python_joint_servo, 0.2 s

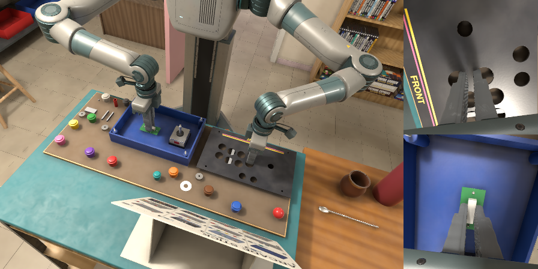R joints 83 20 -95 106 -99 84 -4, 537 -24 46, 0 0 -100, -100 -1 0, 12. L joints 72 62 -82 113 -102 86 -39, 531 368 36, 0 1 -100, 100 1 0, 10. Torso joints 714. Base. Camera 1128 320 825, -62 -15 -77, -32 94 8
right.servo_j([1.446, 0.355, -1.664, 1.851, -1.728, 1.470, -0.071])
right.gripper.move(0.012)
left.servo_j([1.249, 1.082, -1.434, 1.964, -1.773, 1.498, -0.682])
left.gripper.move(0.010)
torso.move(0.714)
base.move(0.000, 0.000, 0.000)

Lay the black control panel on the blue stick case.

right.servo_j([1.436, 0.354, -1.685, 1.841, -1.742, 1.449, -0.076])
right.gripper.move(0.000)
left.servo_j([1.249, 1.078, -1.434, 1.959, -1.772, 1.498, -0.684])
left.gripper.move(0.000)
torso.move(0.715)
